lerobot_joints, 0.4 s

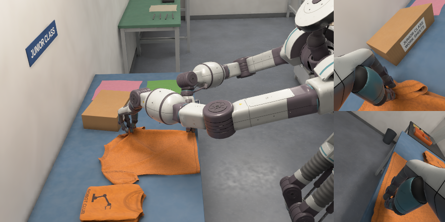R joints 65 48 -45 107 86 -74 -46, 626 -157 851, 0 0 -100, 4 100 0, 0, tips 20 51 153, 30 65 155, 6 64 154. L joints 104 10 -89 57 71 -47 17, 938 -126 881, 0 0 -100, -82 58 0, 0, tips 20 -45 154, 30 -64 155, 6 -63 154. Torso joints 455. Base. Camera 687 1425 1892, 3 -86 -51, -100 -2 -4
{"right_j1.pos": 64.6, "right_j2.pos": 47.9, "right_j3.pos": -45.2, "right_j4.pos": 106.7, "right_j5.pos": 86.4, "right_j6.pos": -74.1, "right_j7.pos": -45.9, "right_grip.pos": 0, "right_thumb_x.pos": 20.2, "right_thumb_y.pos": 51.2, "right_thumb_z.pos": 152.7, "right_index_x.pos": 30.3, "right_index_y.pos": 65.3, "right_index_z.pos": 154.7, "right_middle_x.pos": 6.3, "right_middle_y.pos": 64.0, "right_middle_z.pos": 154.5, "left_j1.pos": 104.2, "left_j2.pos": 9.9, "left_j3.pos": -89.2, "left_j4.pos": 57.3, "left_j5.pos": 70.8, "left_j6.pos": -47.2, "left_j7.pos": 17.2, "left_grip.pos": 0, "left_thumb_x.pos": 20.2, "left_thumb_y.pos": -45.4, "left_thumb_z.pos": 153.8, "left_index_x.pos": 30.2, "left_index_y.pos": -64.4, "left_index_z.pos": 155.3, "left_middle_x.pos": 5.7, "left_middle_y.pos": -63.1, "left_middle_z.pos": 154.2, "t1.pos": 454.8, "forward.pos": 0.0, "left.pos": 0.0, "turn_left.pos": 0.0}

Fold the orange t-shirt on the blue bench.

{"right_j1.pos": 64.6, "right_j2.pos": 47.8, "right_j3.pos": -45.2, "right_j4.pos": 106.7, "right_j5.pos": 86.4, "right_j6.pos": -74.1, "right_j7.pos": -45.9, "right_grip.pos": 0, "right_thumb_x.pos": 21.1, "right_thumb_y.pos": 53.4, "right_thumb_z.pos": 152.0, "right_index_x.pos": 29.9, "right_index_y.pos": 63.3, "right_index_z.pos": 154.2, "right_middle_x.pos": 6.3, "right_middle_y.pos": 63.0, "right_middle_z.pos": 153.5, "left_j1.pos": 105.0, "left_j2.pos": 9.7, "left_j3.pos": -90.0, "left_j4.pos": 57.1, "left_j5.pos": 71.8, "left_j6.pos": -47.1, "left_j7.pos": 17.3, "left_grip.pos": 0, "left_thumb_x.pos": 21.2, "left_thumb_y.pos": -50.3, "left_thumb_z.pos": 152.9, "left_index_x.pos": 30.1, "left_index_y.pos": -59.1, "left_index_z.pos": 153.3, "left_middle_x.pos": 5.5, "left_middle_y.pos": -62.3, "left_middle_z.pos": 153.9, "t1.pos": 455.2, "forward.pos": 0.0, "left.pos": 0.1, "turn_left.pos": 0.0}
